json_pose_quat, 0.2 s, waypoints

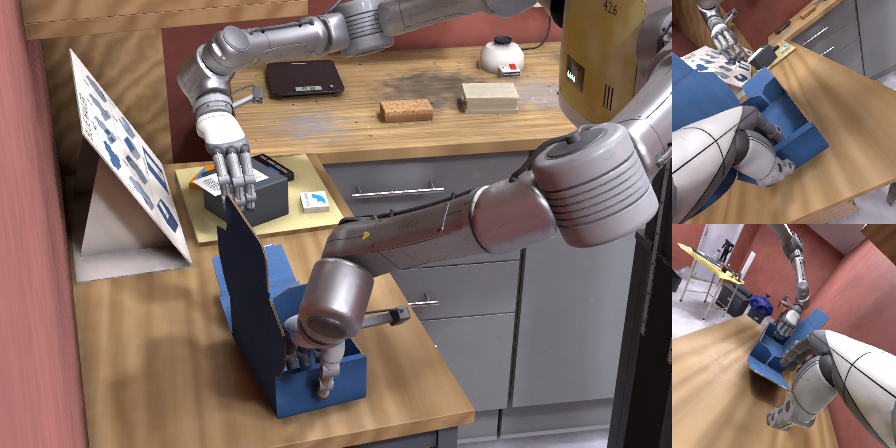R 638 -192 130, -1 32 -95, -1 95 32, 69, tips 12 8 134, 25 93 136, 6 94 135, -11 95 131. L 610 207 37, 0 0 -100, -8 100 0, 4, tips 17 -42 133, 25 -62 135, 7 -62 134, -11 -62 131. Base. Camera 896 1332 911, -23 -85 -47, -96 27 -1
{"right": {"position": [0.638, -0.192, 0.130], "rotation": [0.002, 0.006, -0.987, -0.162], "gripper": 0.069, "thumb": [0.012, 0.008, 0.134], "index": [0.025, 0.093, 0.136], "middle": [0.006, 0.094, 0.135], "ring": [-0.011, 0.095, 0.131]}, "left": {"position": [0.610, 0.207, 0.037], "rotation": [0.001, -0.041, 0.999, 0.001], "gripper": 0.004, "thumb": [0.017, -0.042, 0.133], "index": [0.025, -0.062, 0.135], "middle": [0.007, -0.062, 0.134], "ring": [-0.011, -0.062, 0.131]}, "base": [0.000, 0.000, 0.000]}

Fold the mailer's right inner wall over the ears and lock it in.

{"right": {"position": [0.646, -0.203, 0.090], "rotation": [0.008, 0.044, -0.984, -0.172], "thumb": [0.011, 0.008, 0.134], "middle": [0.006, 0.093, 0.135], "ring": [-0.011, 0.094, 0.131]}, "left": {"position": [0.610, 0.207, 0.036], "gripper": 0.000, "thumb": [0.014, -0.071, 0.120], "index": [0.022, -0.044, 0.127], "middle": [0.006, -0.054, 0.131], "ring": [-0.011, -0.058, 0.129]}}
